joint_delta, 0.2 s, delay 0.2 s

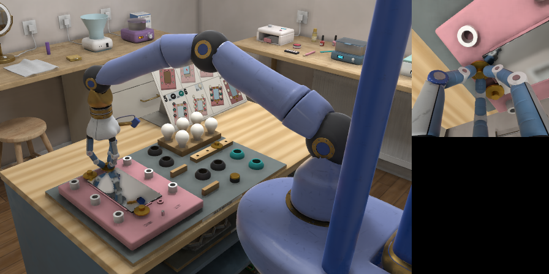R joints -7 62 24 58 -23 66 -91, 618 187 65, -1 0 -100, -50 86 0, 14, tips 0 -16 146, 12 7 147, -12 8 147. Torso joints 572. Base. Camera -315 753 696, 61 -64 -46, -72 -69 1

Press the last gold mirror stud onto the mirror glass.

R530445507546508510487517t500493500i510505499m492504499 B500500500
